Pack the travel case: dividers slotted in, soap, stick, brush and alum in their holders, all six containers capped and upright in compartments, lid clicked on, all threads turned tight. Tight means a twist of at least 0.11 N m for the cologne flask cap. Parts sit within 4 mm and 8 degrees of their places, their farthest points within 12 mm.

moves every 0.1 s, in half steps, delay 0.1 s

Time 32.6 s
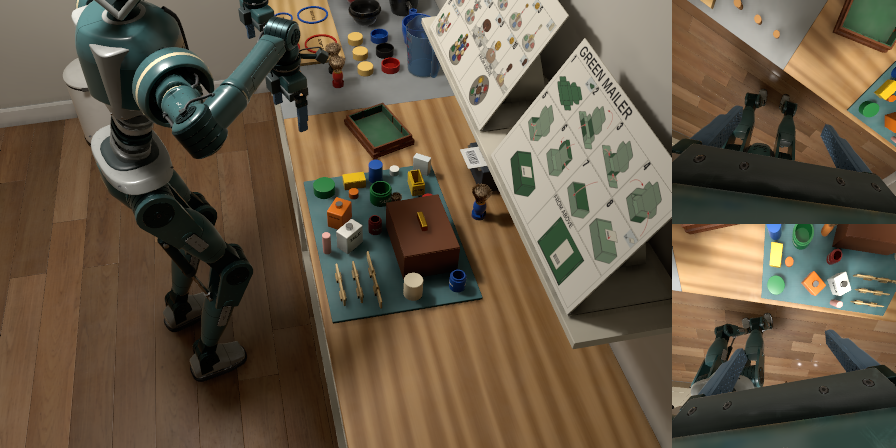C546 R463772597499600500550500414110e425728533 L441778680500600500551500414110e398720741

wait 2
B500498499
B500495497
B501492495
B501489493
B501486492
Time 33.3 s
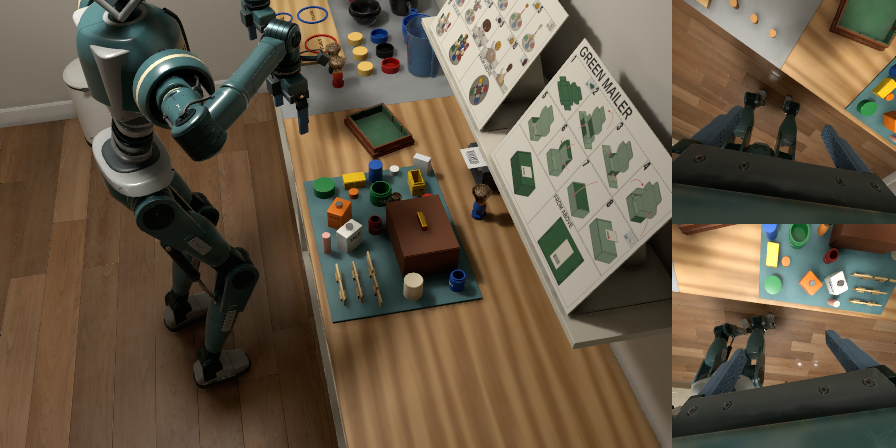C546 R464772594499600500549500413110e426728531 L443778677500600500550500413110e400720739

B501484491
B501482489
B501480488
B501478486
B502476485
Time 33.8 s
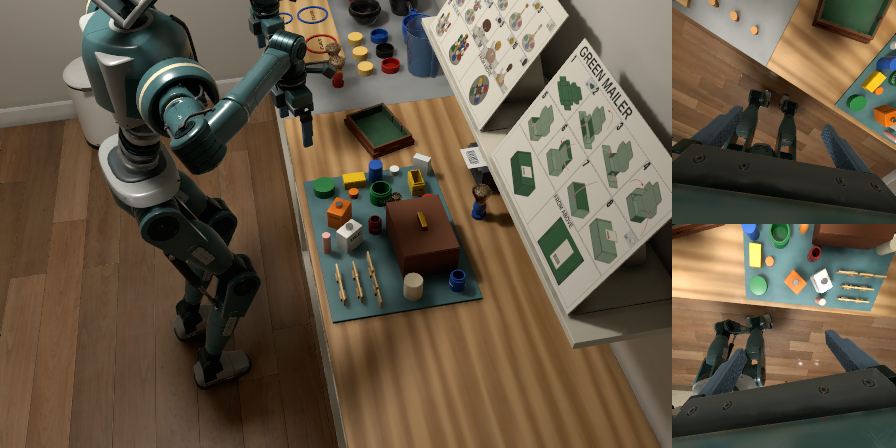C546 R467772582499600500546500411110e426728521 L449778666500600500547500411110e408720730

B502473484
B502471483
B501469481
B501468480
B502466480
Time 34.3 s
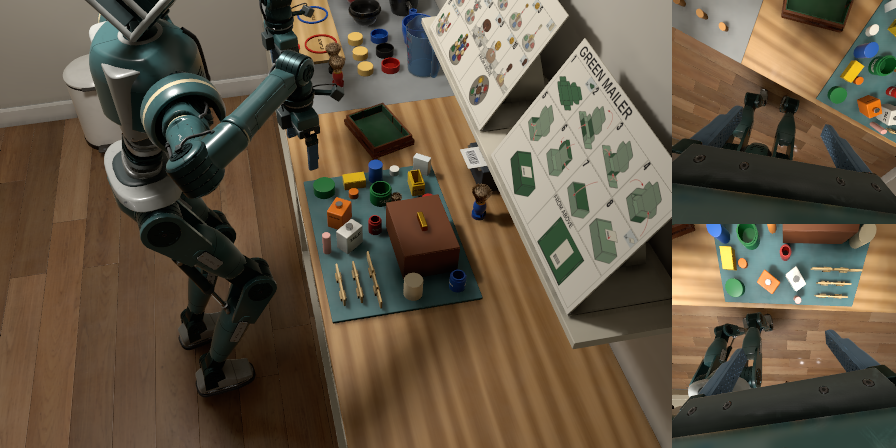C546 R471772563499600500540500408110e426728505 L459778648500600500541500409110e421720715

B502465479
B502463478
B502462477
B502461476
B502460476
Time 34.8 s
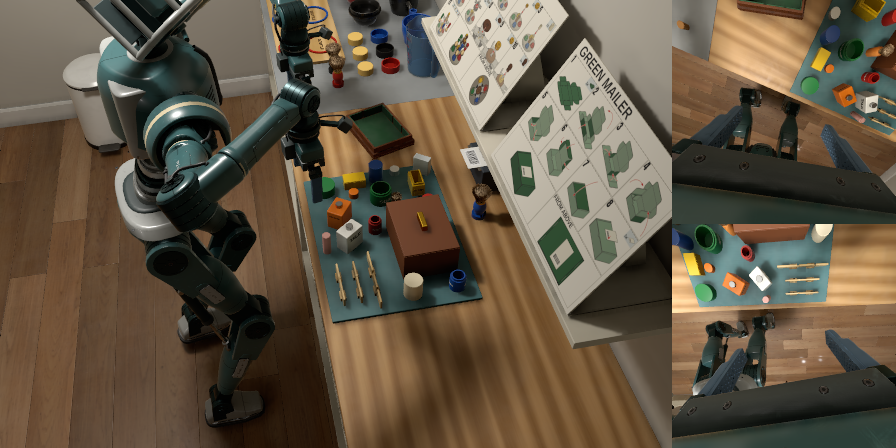C546 R474772538499600500533500406110e425728484 L469778624500600500533500406110e436720694

B502459476
B502459475
B502459475
B502459475
B502458475
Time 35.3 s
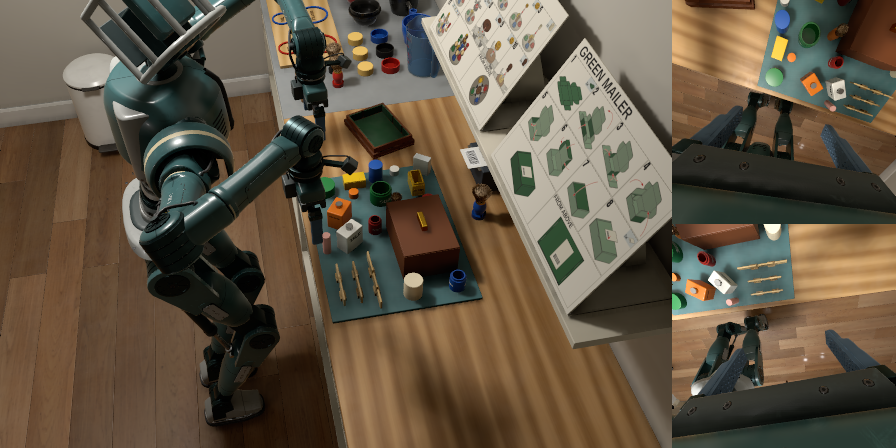C546 R476772513499600500525500403110e422728461 L477778599500600500525500403110e452720669

B502458474
B502459475
B502460476
B502460476
B502460476
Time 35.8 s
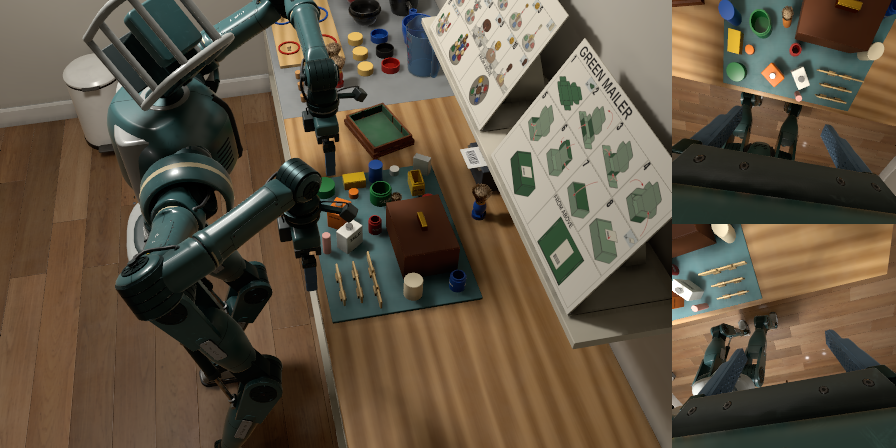C546 R474772482499600500515500401110e416728438 L485778567500600500516500401110e465720642

B502461476
B502463477
B502465479
B502466480
B502467480
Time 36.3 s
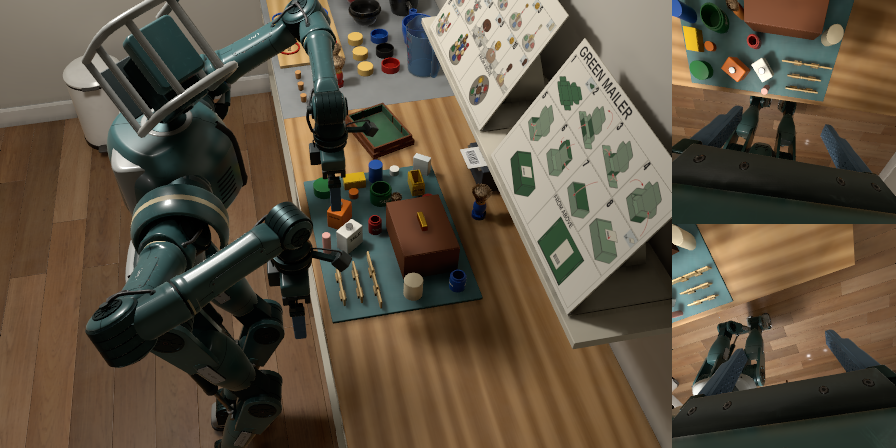C546 R471772456499600500507500400110e409728417 L488778540500600500507500400110e476720616

B502468481
B502470482
B502473483
B502475484
B501477486
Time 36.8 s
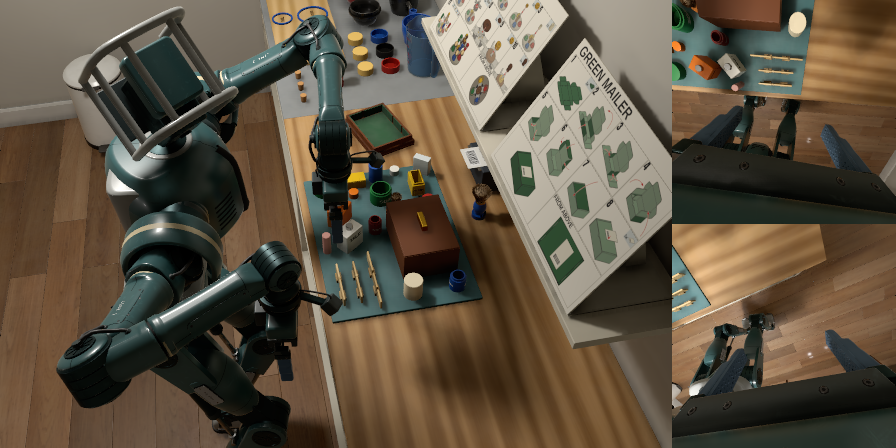C546 R467772435499600501500501400110e403728400 L490778518500600500501500400110e482720594

B501479488
B501481489
B501483490
B501486491
B501489493
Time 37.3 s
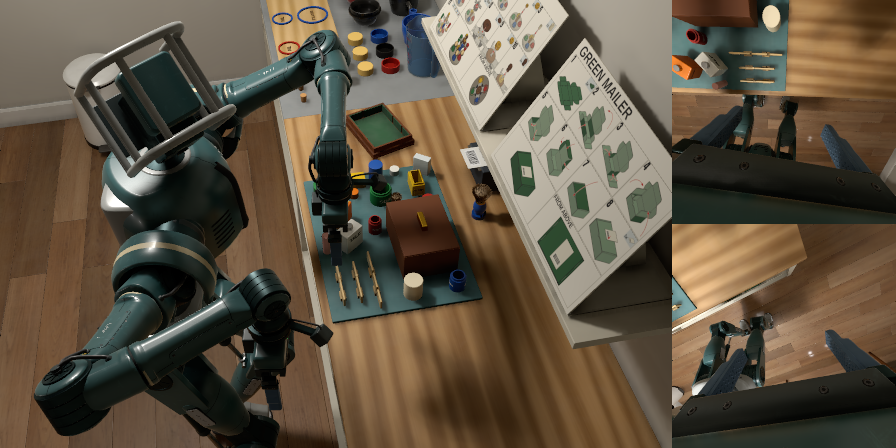C546 R463772423499600501496500400110e397728389 L490778504500600500496500400110e486720580

B501491495
B500494496
B500497498
hold
hold
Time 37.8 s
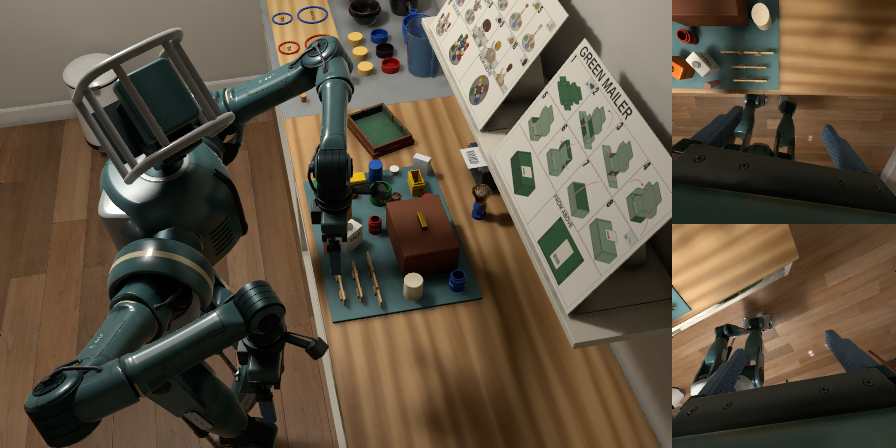C546 R462772418499600501494501400110e395728385 L490778499500600500495500400110e487720574

hold
hold
hold
R500508500e500508500 L500508500e500508500
R500524500e500524500 L500524500e500524500
R500538500e500538500 L500540500e500538500
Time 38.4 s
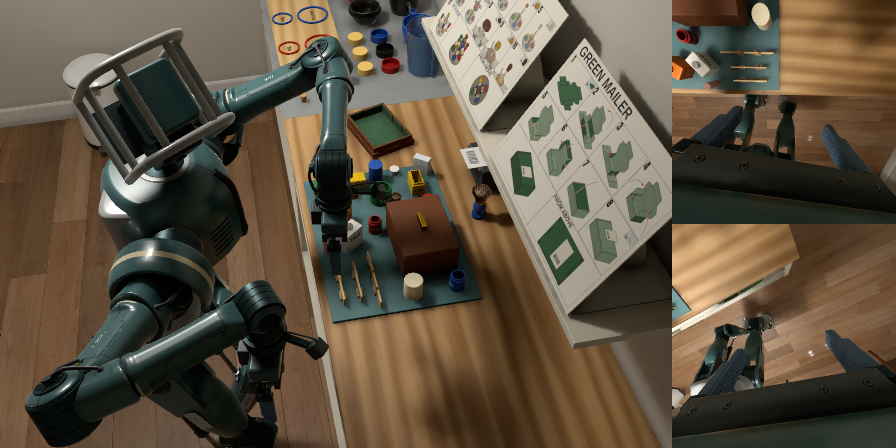C546 R462773418499600500494500400110e395728385 L490780500501600500495500400110e487720574

R500544500e500544500 L500544500e500544500
R500540500e500542500 L500538500e500542500
R500528500e500530500 L500526500e500530500
hold
hold
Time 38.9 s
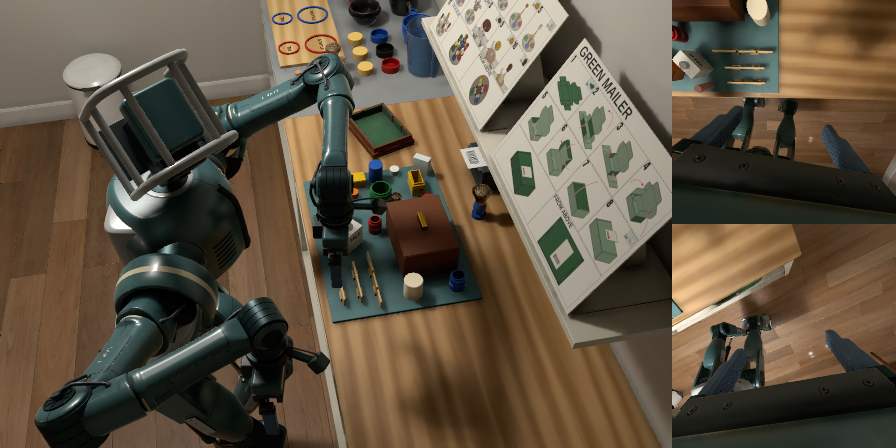C546 R462782418499600501494500400110e395738385 L490789500500600500495500400110e487730574

hold
hold
L503492505500492500460
L507482512500482500460
L516476523500462500460
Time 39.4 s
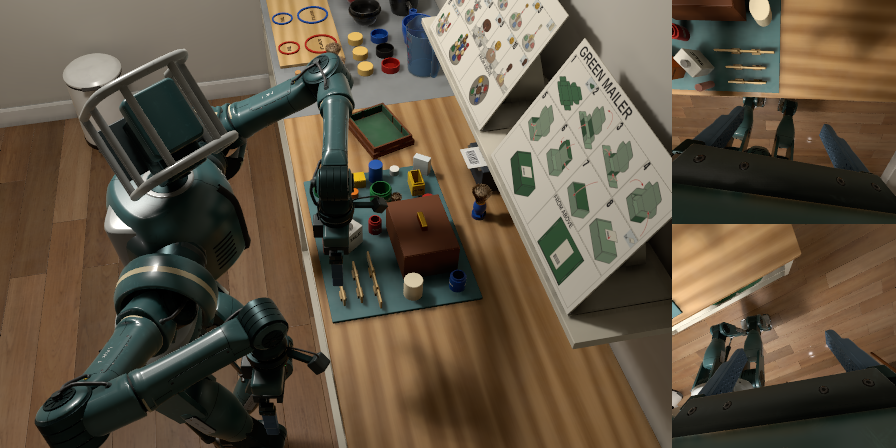C546 R462782418499600500494500400110e395738385 L490788500500600500497500400106e487730575

L524478535500442500460
L529484543500430500460
L529492548500424500460e483482541
L529500548500422500460e482482539
L531504547500422500460e483486537
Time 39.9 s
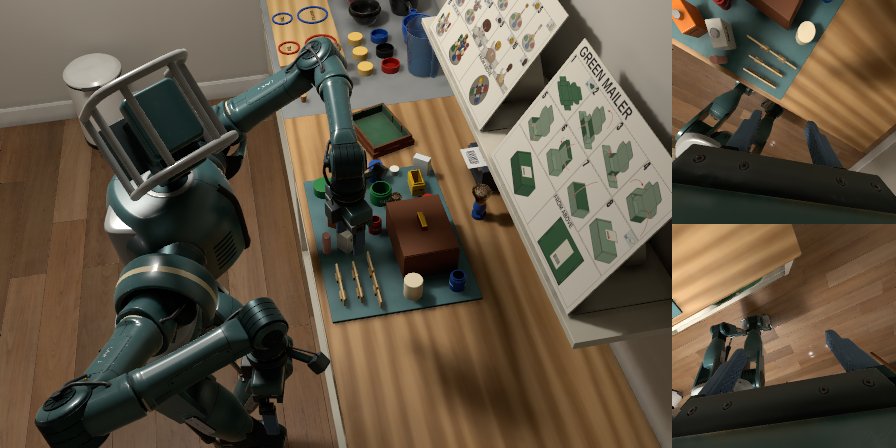C546 R462782418499600500494500400110e395738385 L497783510501600500553500415057e484726583

L531510547500422500500
L531516547500422500500
L530524545499424498500
L530534545499426498500
L528550542500430500500e496506524
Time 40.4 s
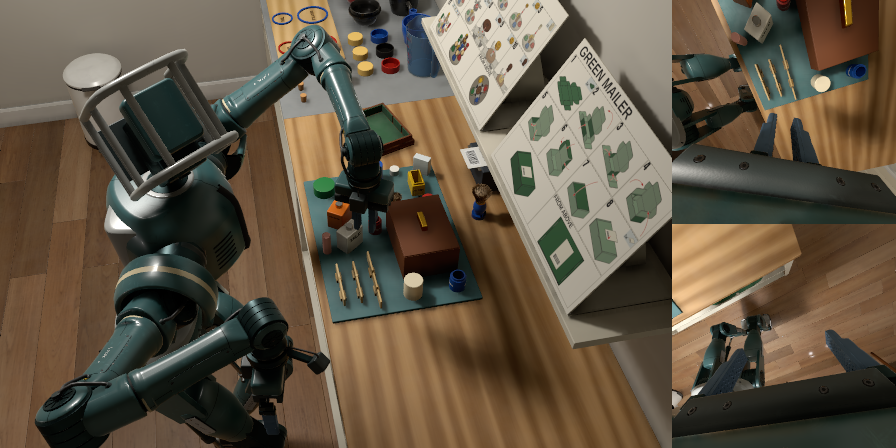C546 R462782418499600501494500400110e395738385 L504787521501600500593499463021e480724592

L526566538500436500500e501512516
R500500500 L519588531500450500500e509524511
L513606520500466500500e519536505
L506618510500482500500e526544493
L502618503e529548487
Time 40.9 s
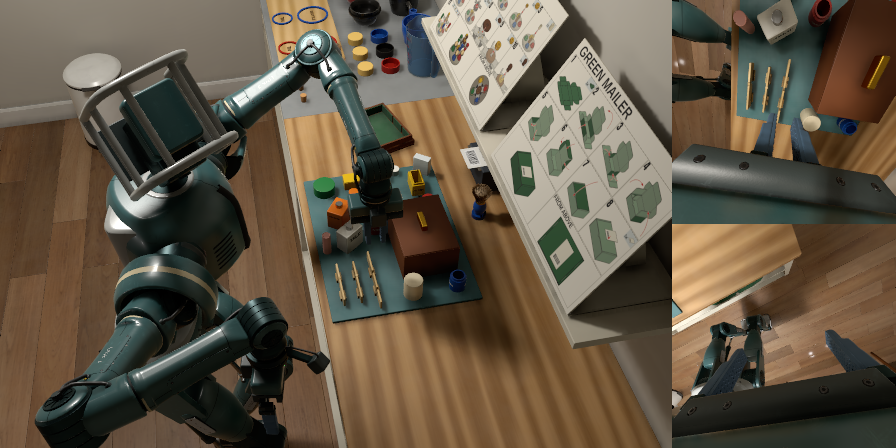C546 R462782418499600500494500400110e395738385 L510810531501600500599499515021e482730597

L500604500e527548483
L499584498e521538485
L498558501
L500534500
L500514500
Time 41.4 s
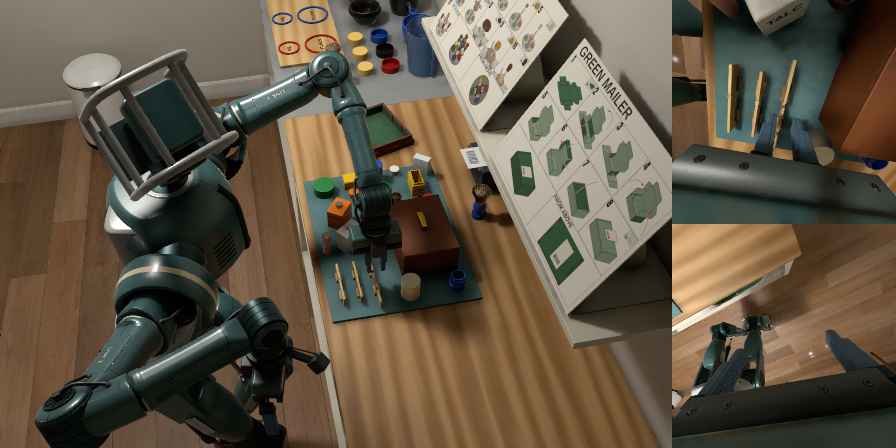C546 R462782418499600500494500400110e395738385 L510832531501600500599499516021e488740593

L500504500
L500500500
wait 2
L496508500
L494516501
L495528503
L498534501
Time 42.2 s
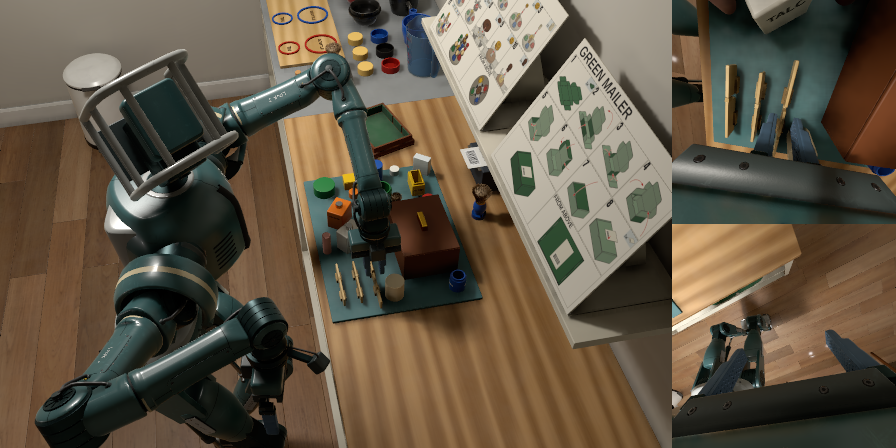C546 R462782418499600500494500400110e395738385 L510835531501600500599499516021e489742592

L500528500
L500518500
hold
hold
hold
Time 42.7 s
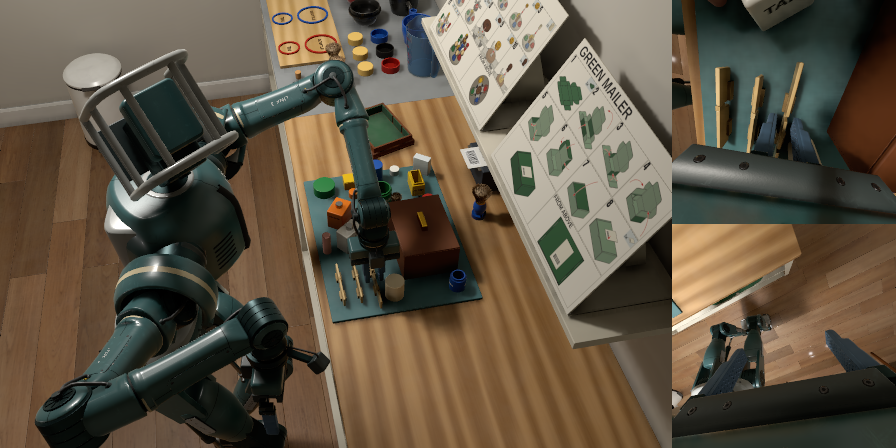C546 R462782418499600500494500400110e395738385 L509841531501600500599499516021e490746591

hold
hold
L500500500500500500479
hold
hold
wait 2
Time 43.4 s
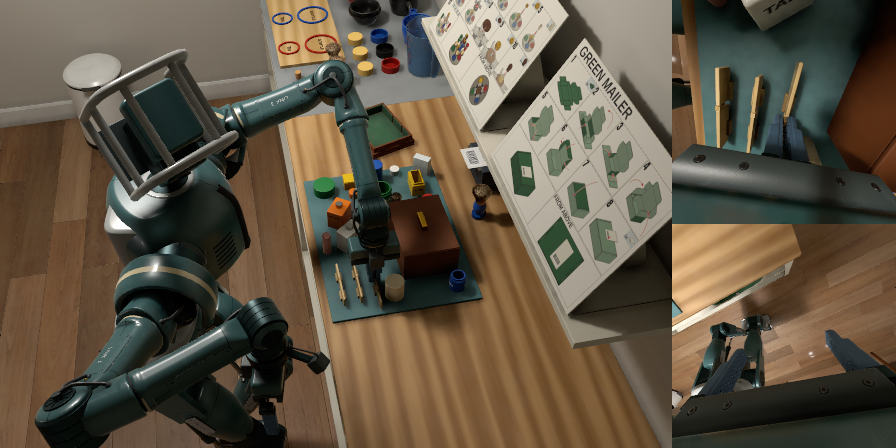C546 R462782418499600500494500400110e395738385 L509841531501600500599499516005e490745592

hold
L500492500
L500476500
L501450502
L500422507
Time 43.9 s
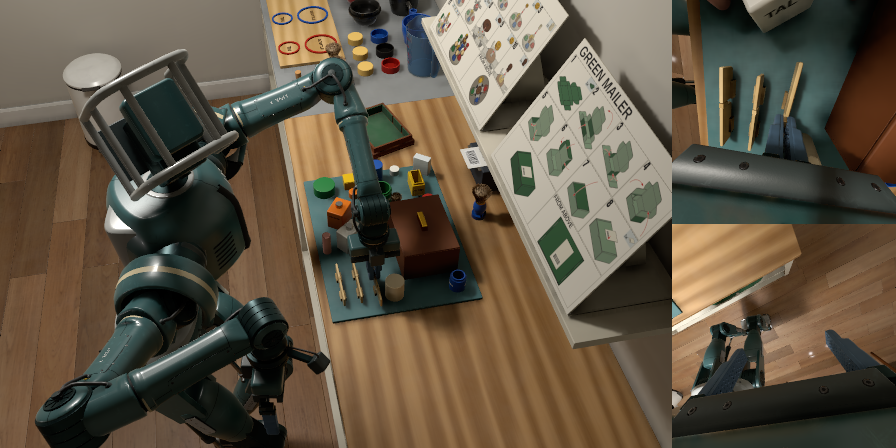C546 R462782418499600500494500400110e395738385 L509837531501600500599499516005e489744592

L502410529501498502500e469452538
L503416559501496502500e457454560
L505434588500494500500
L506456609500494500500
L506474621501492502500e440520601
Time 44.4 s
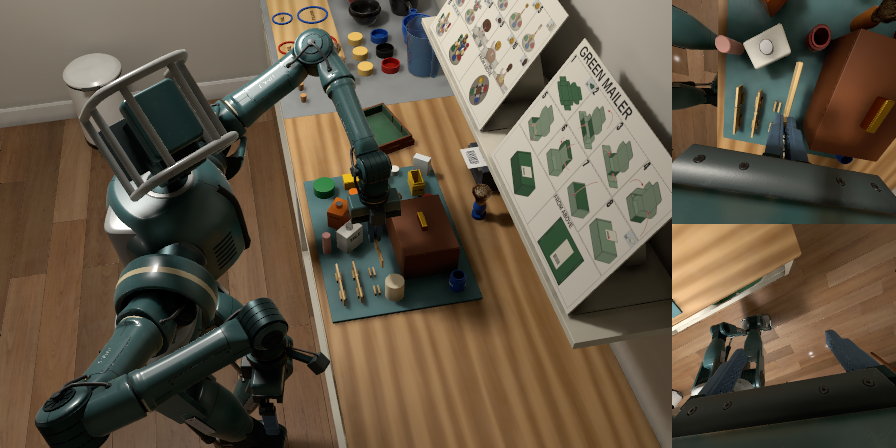C546 R462782418499600501494501400110e395738385 L510817545501600500598499519005e480734605

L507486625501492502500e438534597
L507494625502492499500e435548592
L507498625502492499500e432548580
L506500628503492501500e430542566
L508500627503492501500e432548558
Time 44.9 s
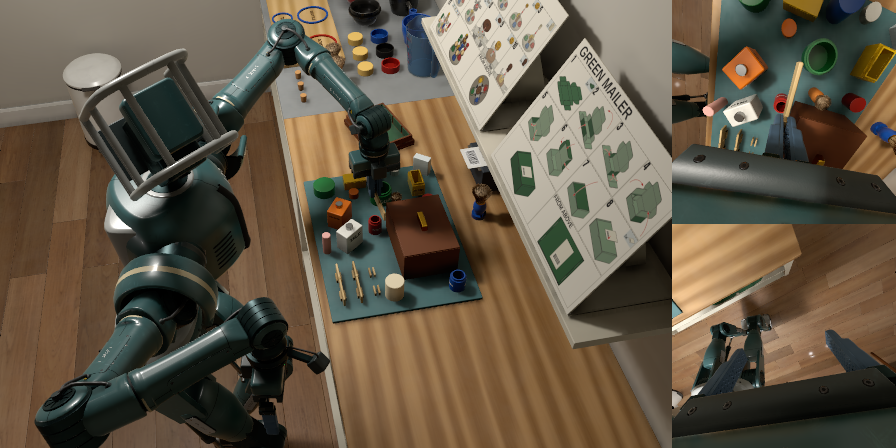C546 R462782418499600501494500400110e395738385 L512815578501600500597499526005e463743630

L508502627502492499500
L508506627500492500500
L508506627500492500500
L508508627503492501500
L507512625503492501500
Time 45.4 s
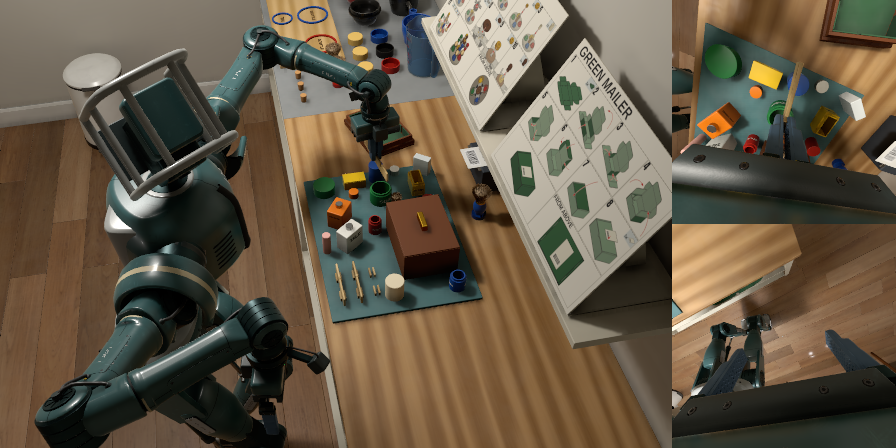C546 R462782418499600500494500400110e395738385 L513815608501600500595500532005e446754642

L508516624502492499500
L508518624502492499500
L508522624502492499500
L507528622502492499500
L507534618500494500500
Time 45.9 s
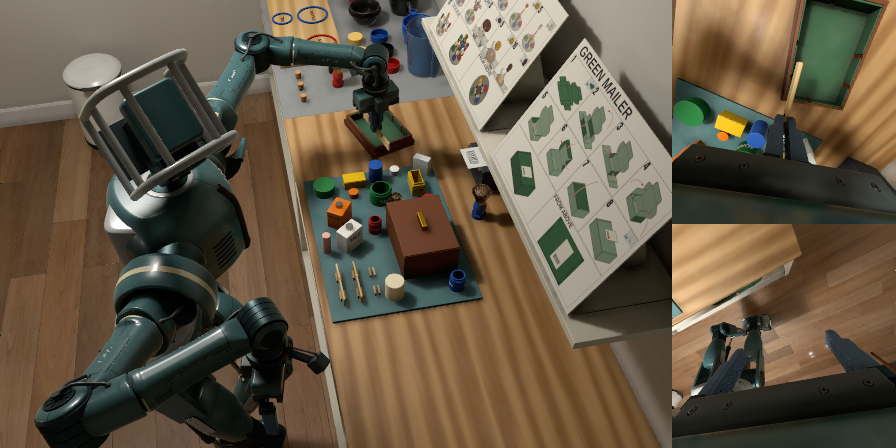C546 R462782418499600501494500400110e395738385 L515820645500600500592500539005e440759645

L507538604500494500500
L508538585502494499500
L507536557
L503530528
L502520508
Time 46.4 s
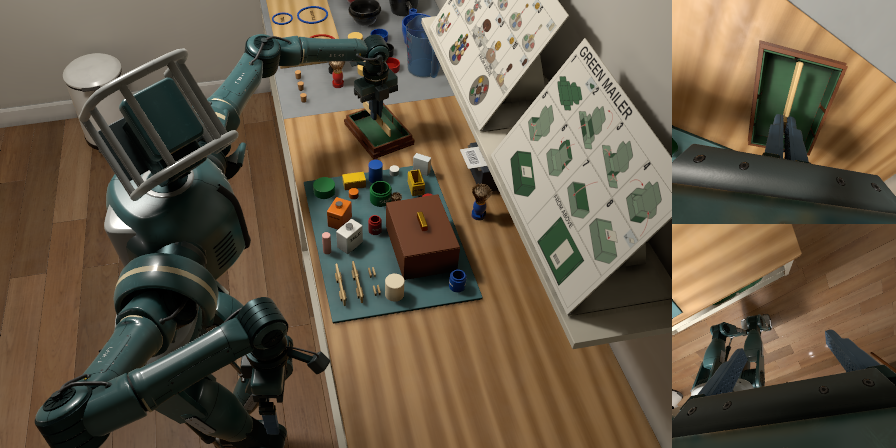C546 R462782418499600500494500400110e395738385 L516830667500600500590500543005e445761643

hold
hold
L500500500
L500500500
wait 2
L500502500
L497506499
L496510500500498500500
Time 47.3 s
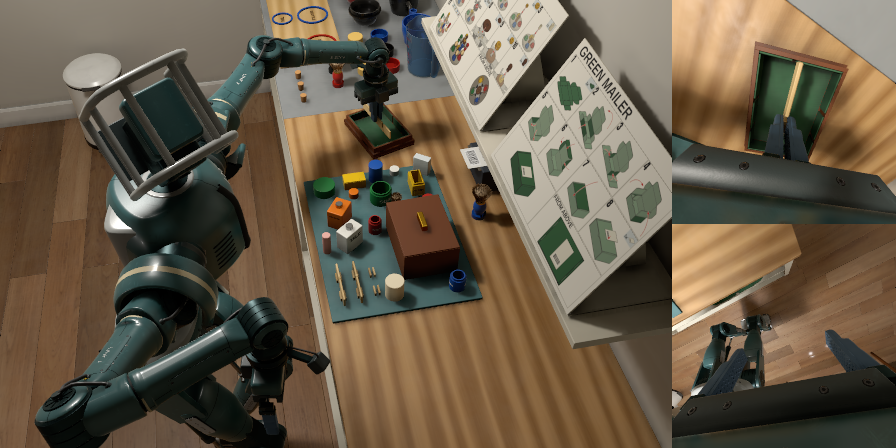C546 R462782418499600500494500400110e395738385 L516832667500600501590499543005e446762643

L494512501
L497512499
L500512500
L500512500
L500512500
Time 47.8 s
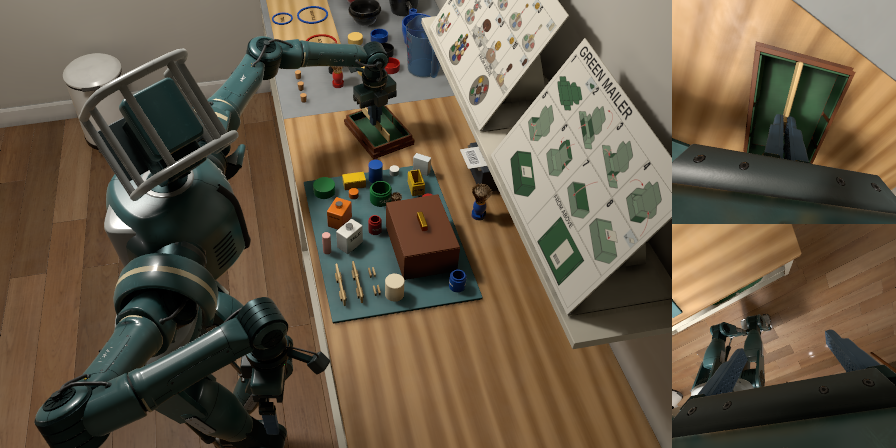C546 R462782418499600500494500400110e395738385 L515835667500600501590499544005e446762643

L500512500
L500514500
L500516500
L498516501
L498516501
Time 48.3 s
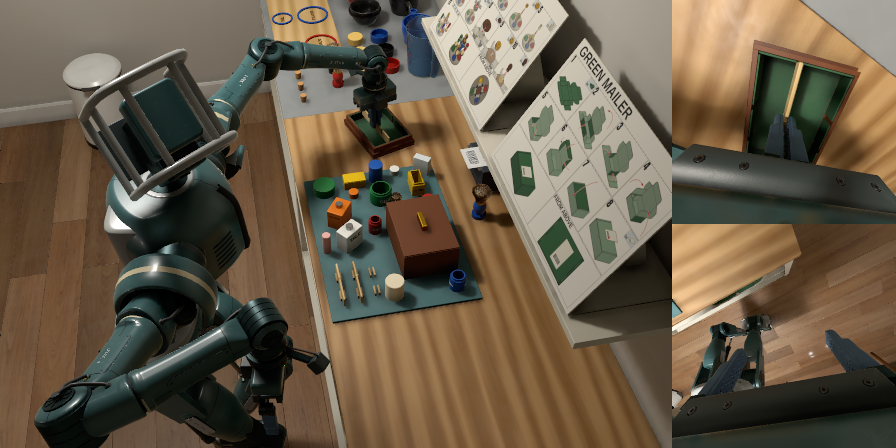C546 R462782418499600500494500400110e395738385 L515838667501600501590499544005e446763643

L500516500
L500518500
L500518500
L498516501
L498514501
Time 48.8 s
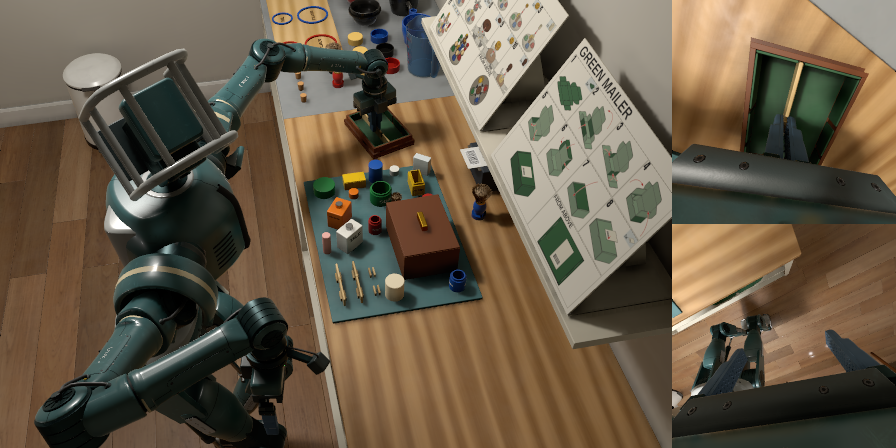C546 R462782418499600501494500400110e395738385 L515841667501600501590499544005e447764643

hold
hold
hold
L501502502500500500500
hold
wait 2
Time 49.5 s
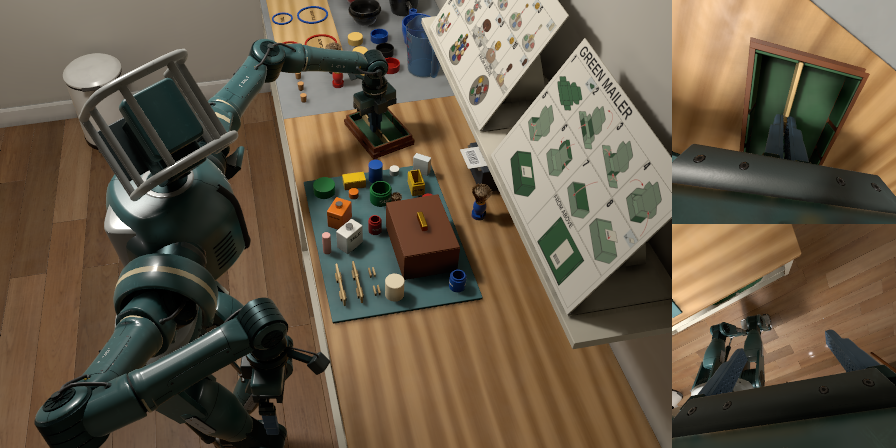C546 R462782418499600501494500400110e395738385 L515841667501600501590499544005e447764643

L500500500
hold
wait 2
L500500500500500500517
hold
hold
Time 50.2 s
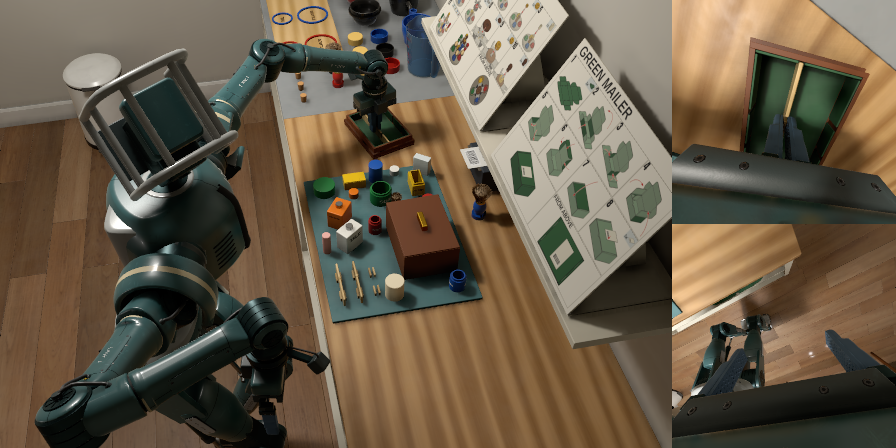C546 R462782418499600500494500400110e395738385 L515841667501600501590499544010e447764643

hold
L500496500
L500482500
L500464500501500502500
L500442496
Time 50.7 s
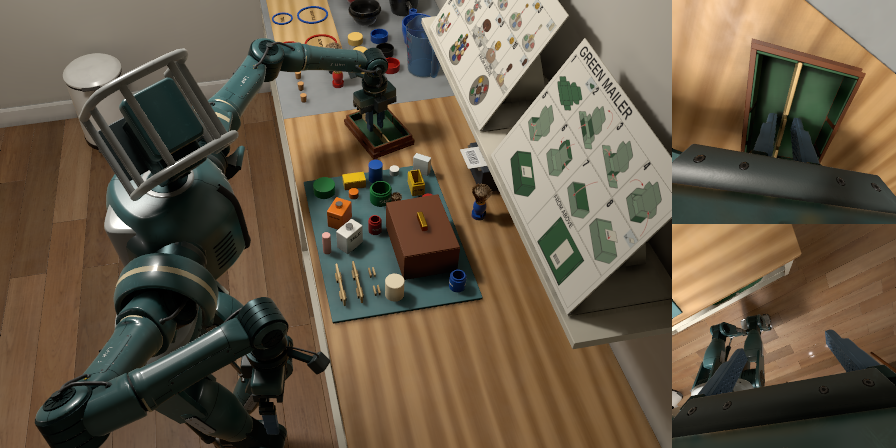C546 R462782418499600500494500400110e395738385 L515839667501600501590499544022e446764643

L498430482500502500500
L495438449500504500500
L491454416498506501500
L487470391498506501500
L487478379500506500500
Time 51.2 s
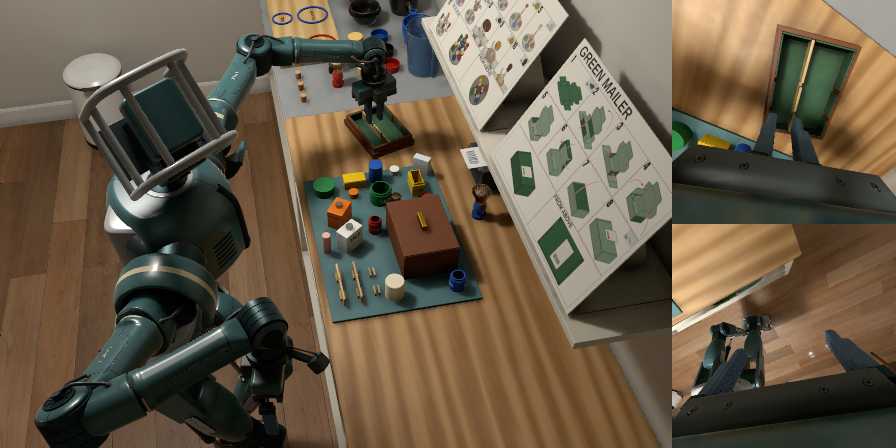C546 R462782418499600500494500400110e395738385 L514824655500600501591499541022e440761645

L487486372500508500500
L486490370498508501500
L486496370498508501500e513488494
L486498370498508501500
L487498369498508501500
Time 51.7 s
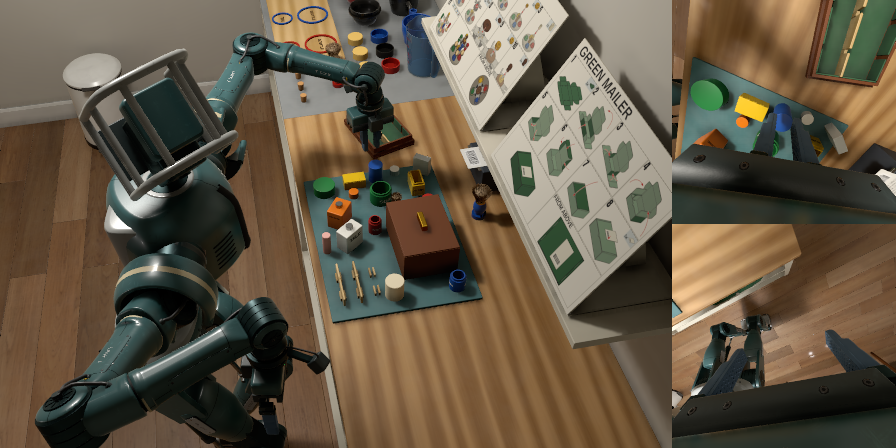C546 R462782418499600500494500400110e395738385 L510821621501600502594499535022e438761645

L486502370498508501500
L486504370498508501500
L485504373498508501500e564478470
L487504372498508501500e572472460
L485504373498506501500e579476449
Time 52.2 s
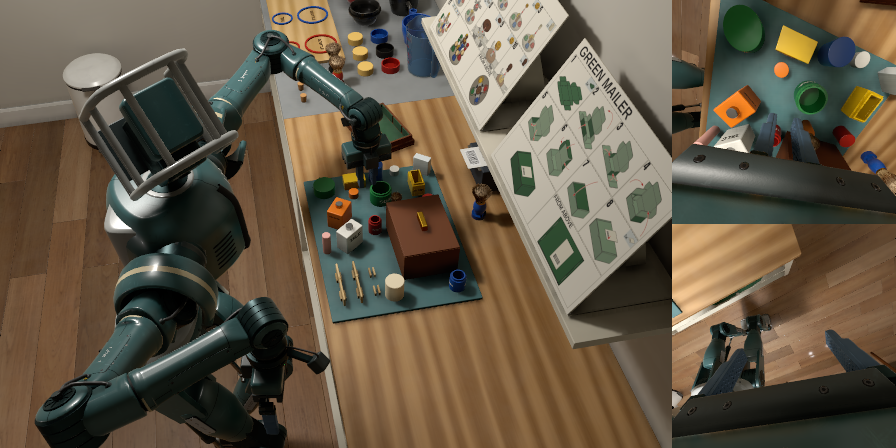C546 R462782418499600500494500400110e395738385 L507821591501600501596499529022e452756640

L484506371498508501500e583482440
L487508372498508501500e585484429
L488512374500508500500e583484421
L486516375499508498500e580490408
L487522376497508499500e572498407
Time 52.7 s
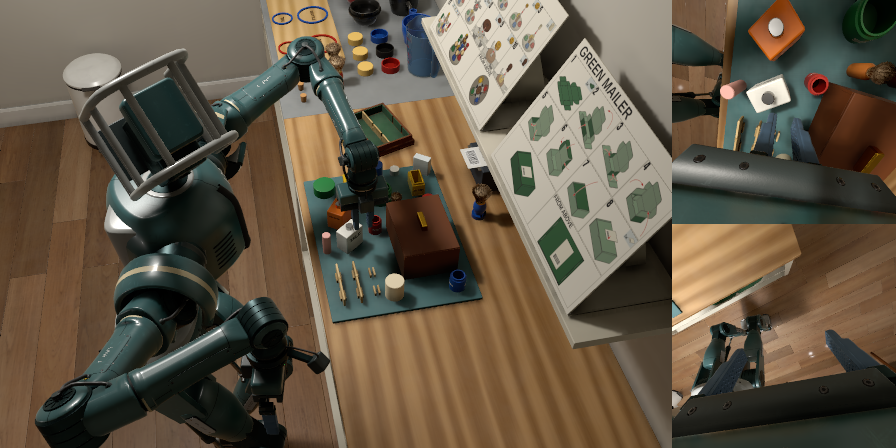C546 R462782418499600500494500400110e395738385 L503823554500600502598499521022e474751623

L487526384498506501500
L489532401498506501500
L493534427
L495532458499502498500
L497524480
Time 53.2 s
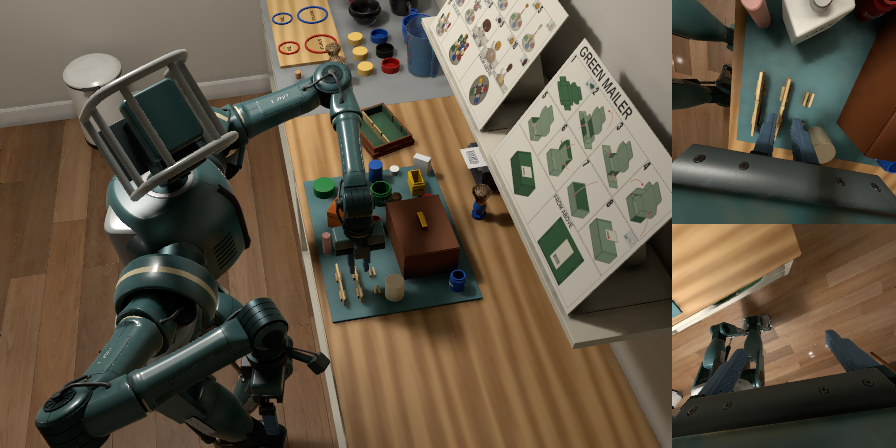C546 R462782418499600500494500400110e395738385 L501830530500600501599500517022e489753600

L499514494
hold
hold
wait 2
L500508500498502501500
L500516500
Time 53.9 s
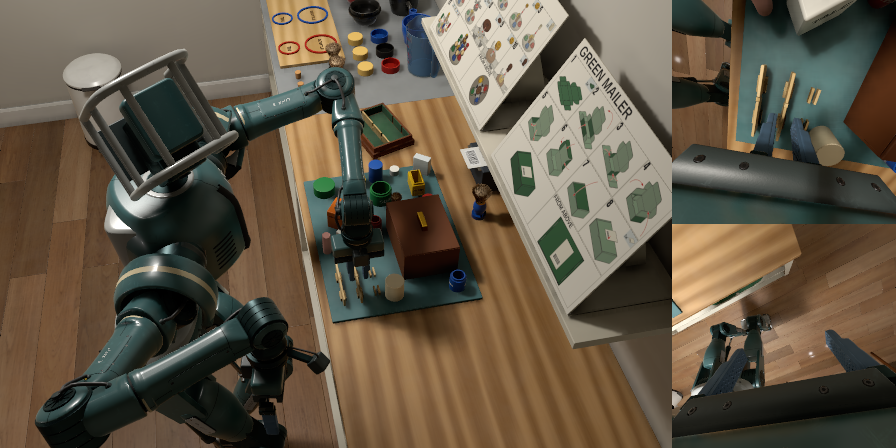C546 R462782418499600500494500400110e395738385 L500834527501600501599499516022e490755597

L498526501
L500532500
L500528500
L500518500
hold
